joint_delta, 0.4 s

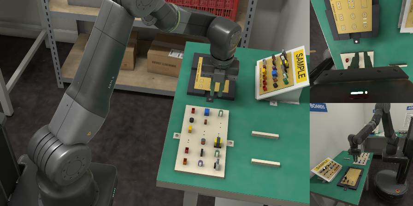R joints -52 42 77 0 60 -36, 442 392 60, 0 0 -100, 100 -4 0, 14. Torso joints 381. Base. Camera 374 -618 960, -9 72 -69, 99 14 1

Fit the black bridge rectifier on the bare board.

R561423641499439440500 B500500500
